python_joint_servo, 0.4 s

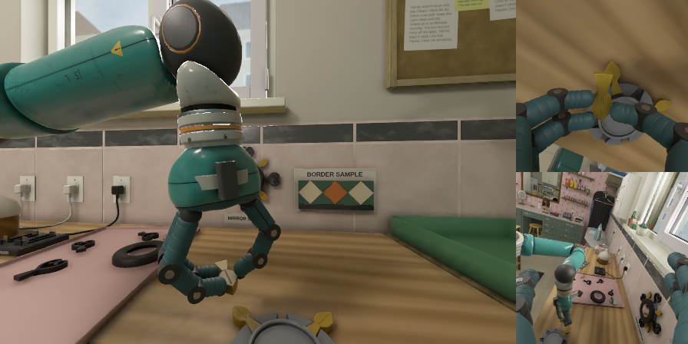R joints 80 60 15 92 130 -85 53, 427 -204 1363, 5 100 -7, 95 -2 32, 126, tips 0 -75 146, 12 74 147, -12 74 147. L joints 94 50 -61 128 -98 95 39, 384 63 921, 13 -7 -99, 53 -84 13, 13, tips 0 16 129, 12 -15 130, -12 -13 130. Torso joints 432. Base. Head 6 0. Camera 192 10 1040, 99 11 0, 11 -99 0
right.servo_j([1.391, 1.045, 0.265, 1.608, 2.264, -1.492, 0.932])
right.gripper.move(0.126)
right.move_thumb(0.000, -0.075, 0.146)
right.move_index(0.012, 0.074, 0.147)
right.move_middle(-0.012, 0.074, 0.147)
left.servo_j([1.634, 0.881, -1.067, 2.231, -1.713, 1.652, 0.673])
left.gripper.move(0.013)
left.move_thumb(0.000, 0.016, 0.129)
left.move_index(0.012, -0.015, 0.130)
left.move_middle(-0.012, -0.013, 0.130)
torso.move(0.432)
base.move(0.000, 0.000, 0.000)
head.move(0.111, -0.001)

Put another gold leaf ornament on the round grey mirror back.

right.servo_j([1.390, 1.044, 0.265, 1.608, 2.263, -1.491, 0.932])
left.servo_j([1.703, 0.555, -1.129, 2.111, -1.669, 1.711, 1.078])
left.gripper.move(0.000)
left.move_thumb(0.000, 0.012, 0.127)
left.move_index(0.012, -0.011, 0.128)
left.move_middle(-0.012, -0.010, 0.129)
